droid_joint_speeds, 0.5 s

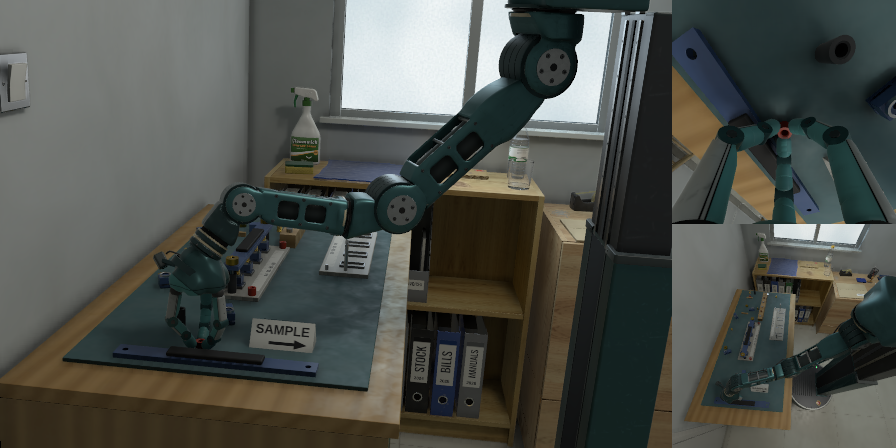R joints -21 39 60 10 -60 165, 612 219 879, 0 0 -100, -83 -56 0, 13, tips 0 -14 153, 13 8 153, -12 7 153. Torso joints 713. Base. Camera 269 1308 1409, 11 -96 -27, -99 -12 5

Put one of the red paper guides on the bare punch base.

[0.14, -0.15, 0.58, 0.03, -0.44, -0.02, 1.00, 0.000, 0.000, 0.000, 0.000, 0.000, 0.000, 0.000, 0.000, 0.000, 0.000, 0.000, 0.000, 0.000]
